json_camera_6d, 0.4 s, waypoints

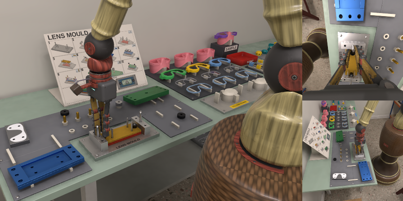R -154 93 929, -4 89 46, -68 -36 64, 16. Base. Camera 573, 4 -89 -46
{"arm": {"position": [-0.154, 0.093, 0.929], "rotation": [-0.730, 0.289, -0.619, -0.682, -0.358, 0.637], "gripper": 0.016}, "base": [0.000, 0.000, 0.000]}

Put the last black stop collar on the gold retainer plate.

{"arm": {"position": [-0.154, 0.093, 0.929], "rotation": [-0.730, 0.288, -0.619, -0.682, -0.359, 0.637], "gripper": 0.031}, "base": [0.000, 0.000, 0.000]}
